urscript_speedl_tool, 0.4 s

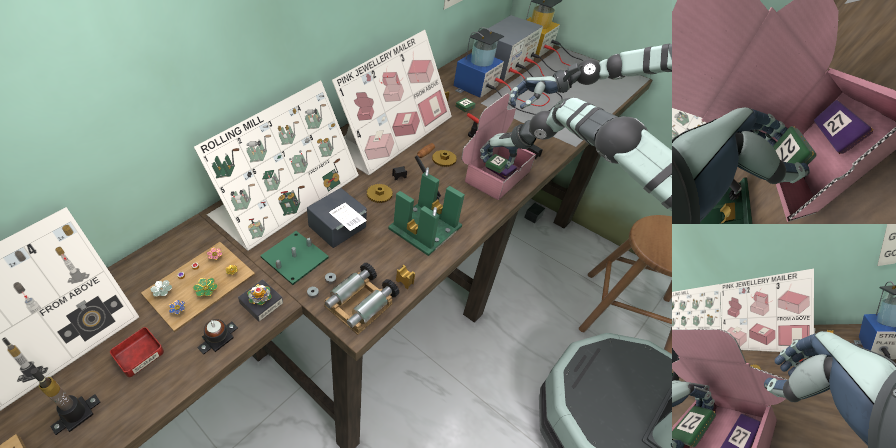R 517 821 1260, -66 53 -53, -62 1 79, 22, tips 13 22 104, 18 57 105, 4 57 105, -10 57 102. L 445 913 1108, 0 100 0, 71 0 -71, 45, tips 13 -10 104, 17 -67 106, 4 -67 105, -10 -67 102. Base. Camera 996, -2 72 69, 100 2 0

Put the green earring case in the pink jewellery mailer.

speedl(in_tool([0.000, 0.000, 0.000, 0.00, 0.00, 0.00]), a=5) # right
rq_move(188) # right
set_thumb([0.000, 0.000, 0.000]) # right
set_index([0.000, 0.000, 0.000]) # right
set_middle([0.000, 0.000, 0.000]) # right
set_ring([0.000, 0.000, 0.000]) # right
speedl(in_tool([-0.003, 0.000, 0.109, 0.00, 0.00, 0.00]), a=5) # left
rq_move(161) # left
set_thumb([0.000, 0.000, 0.000]) # left
set_index([0.000, 0.000, 0.000]) # left
set_middle([0.000, 0.000, 0.000]) # left
set_ring([0.000, 0.000, 0.000]) # left
set_base([0.000, 0.000, 0.000])
